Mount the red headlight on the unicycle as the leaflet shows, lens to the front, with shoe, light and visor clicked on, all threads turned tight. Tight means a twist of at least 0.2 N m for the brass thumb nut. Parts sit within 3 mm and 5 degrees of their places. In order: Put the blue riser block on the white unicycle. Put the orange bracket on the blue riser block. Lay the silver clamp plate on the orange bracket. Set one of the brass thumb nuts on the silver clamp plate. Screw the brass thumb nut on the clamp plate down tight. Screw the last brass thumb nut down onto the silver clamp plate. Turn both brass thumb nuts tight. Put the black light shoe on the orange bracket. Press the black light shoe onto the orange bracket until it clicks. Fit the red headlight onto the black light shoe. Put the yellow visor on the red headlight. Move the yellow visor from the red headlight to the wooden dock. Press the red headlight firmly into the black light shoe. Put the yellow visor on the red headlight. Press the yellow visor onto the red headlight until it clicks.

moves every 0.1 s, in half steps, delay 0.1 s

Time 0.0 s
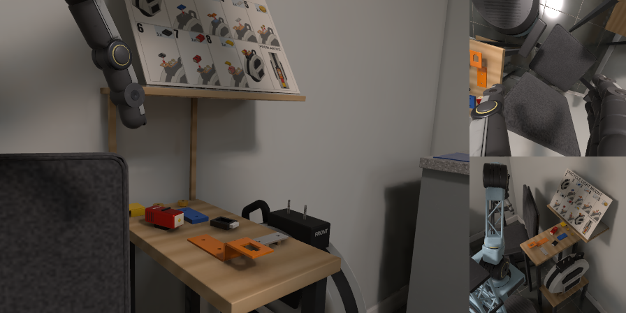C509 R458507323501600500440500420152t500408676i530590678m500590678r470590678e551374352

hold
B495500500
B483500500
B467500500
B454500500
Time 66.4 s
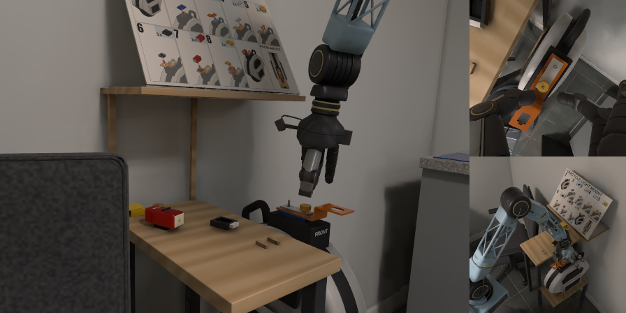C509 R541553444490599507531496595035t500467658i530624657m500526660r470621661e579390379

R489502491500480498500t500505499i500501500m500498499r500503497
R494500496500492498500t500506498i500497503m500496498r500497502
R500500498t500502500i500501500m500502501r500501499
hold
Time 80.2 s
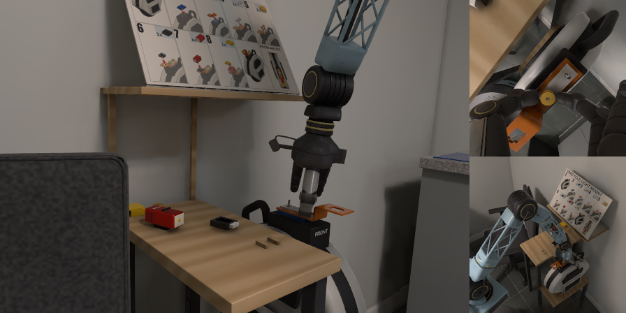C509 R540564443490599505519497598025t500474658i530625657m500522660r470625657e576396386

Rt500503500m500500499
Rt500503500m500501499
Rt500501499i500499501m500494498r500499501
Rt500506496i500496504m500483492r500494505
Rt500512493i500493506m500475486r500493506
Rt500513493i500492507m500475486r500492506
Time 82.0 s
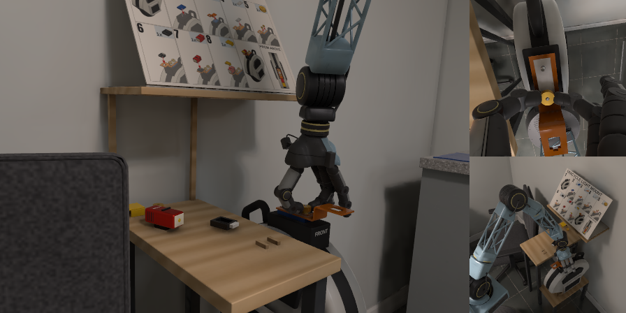C509 R540564443498599511590497543016t500479656i530602673m500518659r470597676e557400370

R496500498500558500500i500496502r500497501
R496498498500540500500
hold
hold
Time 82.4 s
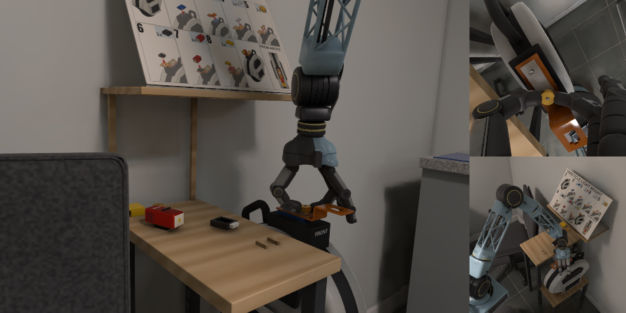C509 R540564443502599510600497507017t500479656i530599675m500519659r470595676e549404364

Ri500498501
Rt500510495i500499500m500480490
Rt500504498m500492497
Rt500499500i500501499m500499500
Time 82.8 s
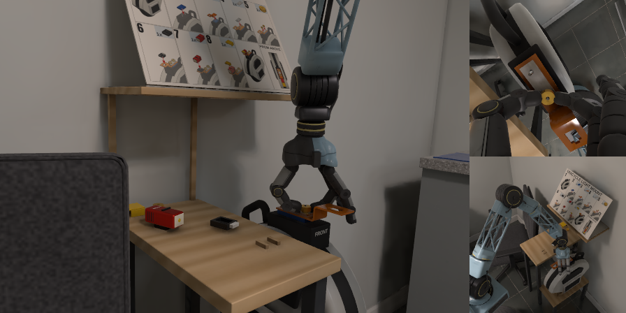C509 R540564443503599510600497506017t500479657i530596676m500519660r470595676e549404364

Rm500500499
Rt500499500i500501500m500500499
Rt500499500
Rt500497500m500501500
Rt500495500m500503500
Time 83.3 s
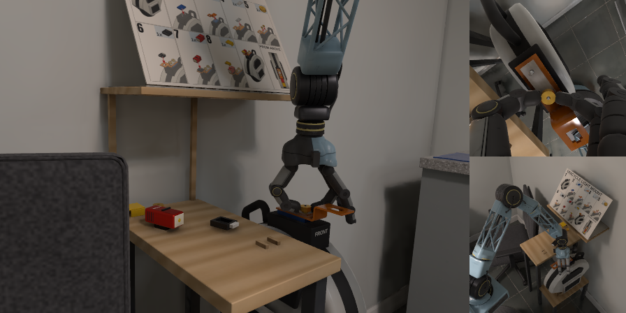C509 R540564443503599510600497505021t500477657i530598675m500522660r470595676e549405363

Rt500497500
hold
R500500500500496500500m500501500
R502496500500472500500
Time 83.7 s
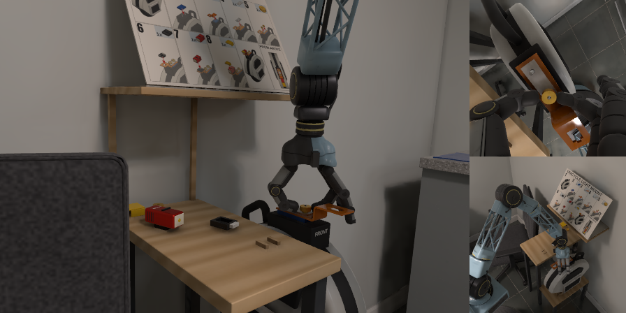C509 R540564442503599510600497505027t500474657i530598675m500524660r470595676e549405363

R502494502502442500500
R502494502502418500500i500503498r500504498
R500496502500406500500t500500501i500515491r500515492
R500498500500400500500i500516490r500517491
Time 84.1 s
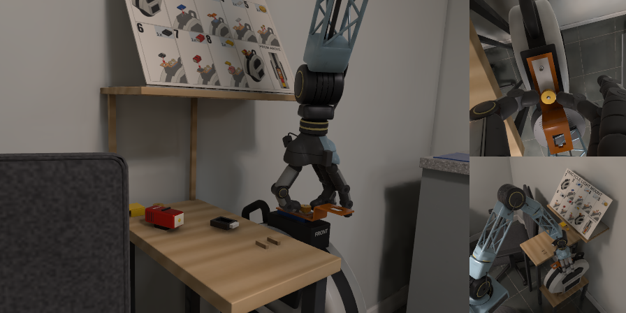C509 R540563443498599511588496547028t500473657i530600674m500525660r470597675e556400368

R502498502500400500500i500516489r500516490
R502500500500402500500i500513490r500515489
R500502502500410500500i500510492r500512491
R500504502498442500500i500507495r500508493
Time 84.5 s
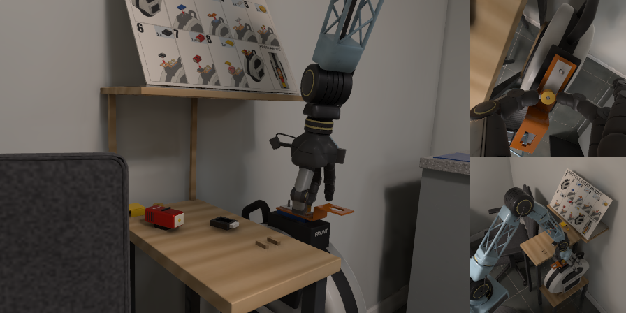C509 R540563443492599508536496593028t500473657i530619661m500525660r470619662e571396380

R500506500t500501500i500504497m500498500r500504496
Rt500505500m500495500r500502498
hold
Rm500495500
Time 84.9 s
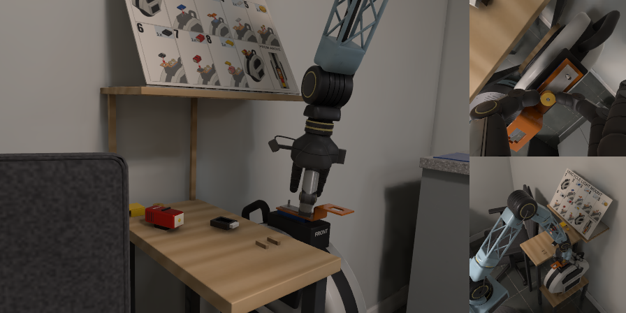C509 R539564443491599505519497598023t500476657i530625657m500522660r470625657e575396385

Rt500500499m500496498r500499501
Rt500506497i500496503m500486493r500494505
Rt500512493i500493506m500478487r500493506
Rt500514492i500493506m500476485r500492506
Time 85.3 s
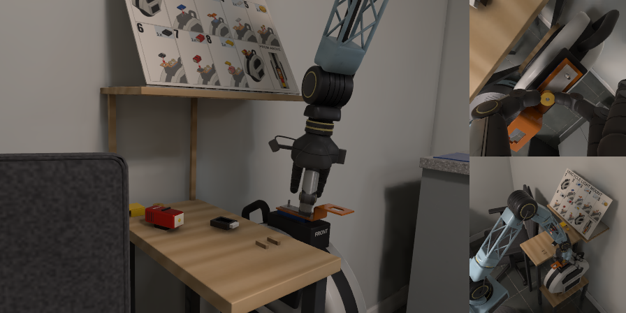C509 R540564443491599505520497598019t500477657i530622659m500520659r470622659e575396385

R500500498500504500500t500515492i500492506m500476486r500492506
R502498498500524500500t500515493i500492506r500492506
R502498498500546500500i500492506r500492505
R502498498502560500500i500492505r500492505
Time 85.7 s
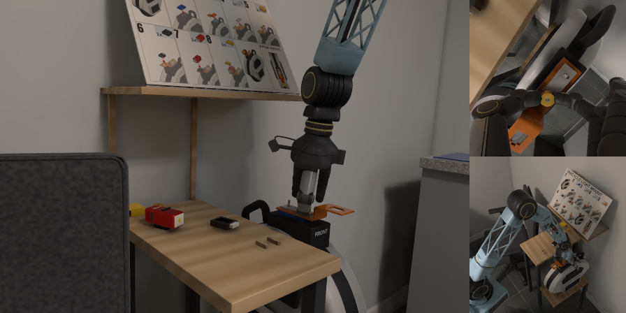C509 R539564443491599506530497595017t500478656i530613666m500519659r470612667e574397385

R502498498500564500500i500492505m500475486r500492505
R502498496500564500500i500494504r500492505
R500500498500564500500i500494503r500492504
R498500498502562500500i500496502r500493504
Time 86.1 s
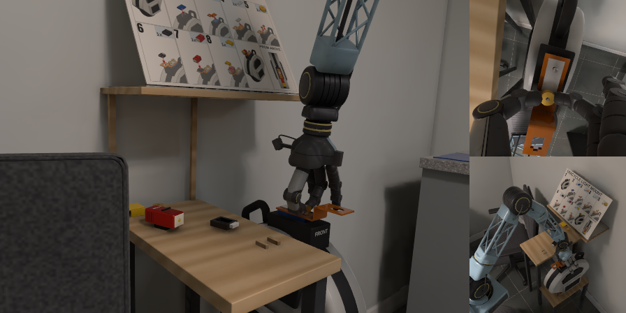C509 R540564443495599509567497574016t500479656i530605672m500519659r470602673e566398378

R498500498502564500500r500494503
R500500498500564500500i500497501
R498500498500564500500
R500500496500564500500i500496502
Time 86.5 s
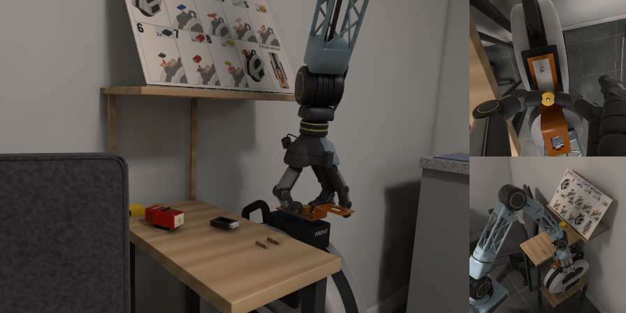C509 R540564443499599511592497538017t500479657i530599674m500519660r470595676e557400370

R501500490500560500500i500496502
R499500490500540500500
hold
R498500494
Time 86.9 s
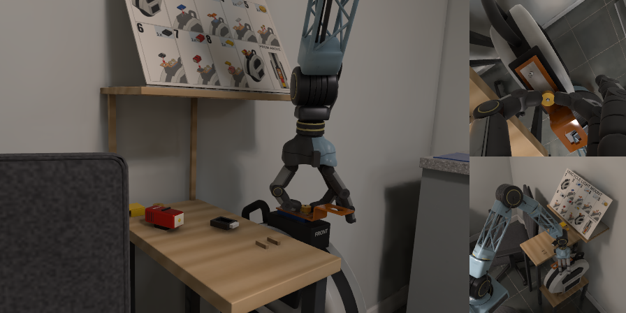C509 R540564443503599511600497505016t500479656i530595676m500519660r470595676e549405364

hold
Rt500510495m500481490
R498502498t500503498m500493497
R498502502t500499500m500499500
Rm500499500
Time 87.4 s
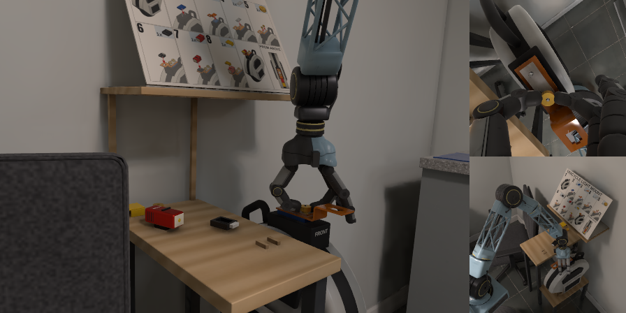C509 R540564443503599511600496505018t500479657i530595676m500520660r470595676e548405363

Rt500499500m500499500
Rt500499500m500500499
Rt500497500m500502500
Rt500492501i500510495m500507500r500510495
R500502500t500491501i500517491m500509500r500517491
Rt500494501i500521487m500509500r500522486
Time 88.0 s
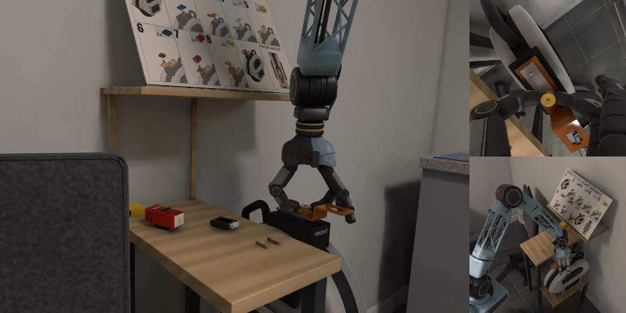C509 R540564444503599511600496505025t500475657i530597676m500523660r470597675e548405363

Rt500497501i500518487m500507501
Rt500498501m500502501r500512491
R500488498i500508494m500498500r500508494
R498468496t500497502m500498500
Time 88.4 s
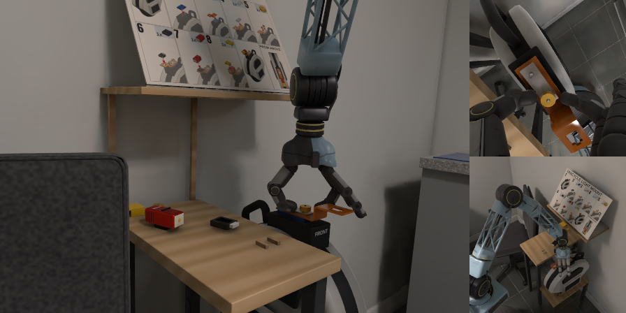C509 R540564444503599511600497505039t500470657i530620661m500532660r470619662e548405364

R488452497504494498500t500495501i500502498m500502500r500502498
R470448502512486497500t500493503i500501499m500507503
R437458510522476493500t500491508i500503497m500510508
R401468515533466492500t500491512m500511513r500503497
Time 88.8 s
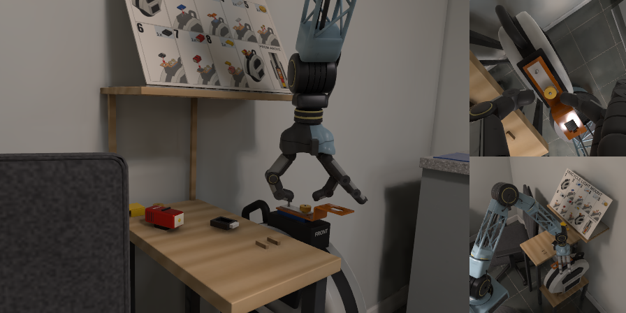C509 R537556444503599515599495509044t500465659i530622660m500533661r470622659e549401357

R377484518540460495500t500488514m500511514
R366492519542460497500
R366500519542462501500r500504496
R364504519542462505500t500499502
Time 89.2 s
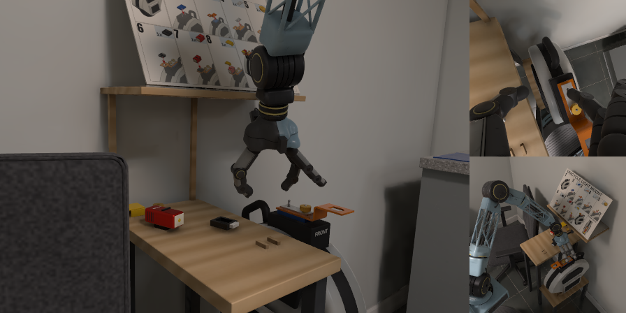C509 R515552448500592539594486532073t500451674i530622659m500548677r470622659e540406342

R366506519539462511500
R368506519539464515500
R374508520535468516500
R387508517531470516500
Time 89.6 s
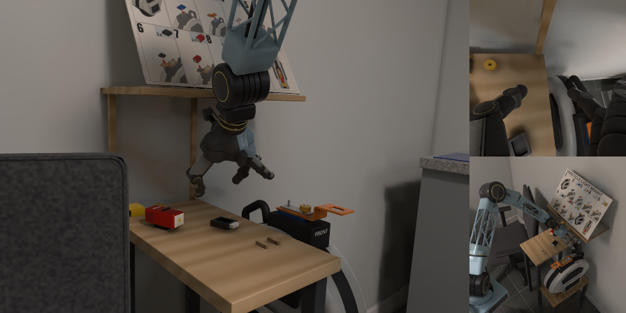C509 R487552453483578560584479551075t500449676i530622659m500548678r470622659e531415336

R409506514525476516500
R435504512517482513500
R462504505509490509500e495514518
Re497508508
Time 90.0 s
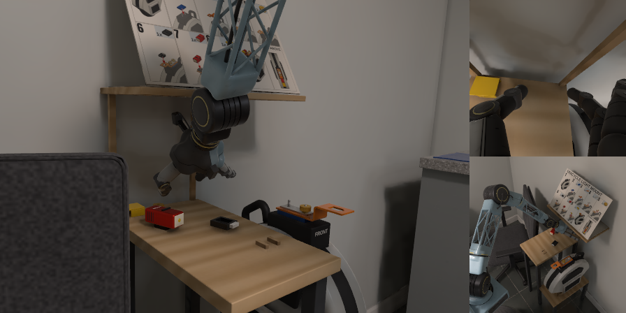C509 R468553456466565568576477561074t500450676i530622659m500548678r470622659e528422340

R498502500502498502500
hold
hold
R502508500
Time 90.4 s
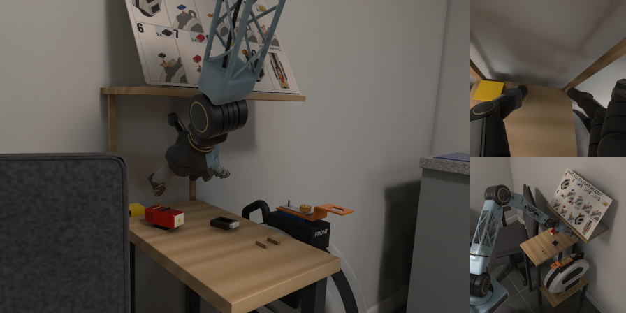C509 R466553456463563568575477562074t500450676i530622659m500548678r470622659e527423341

R502520500
R502526500
R502520500
R510510495
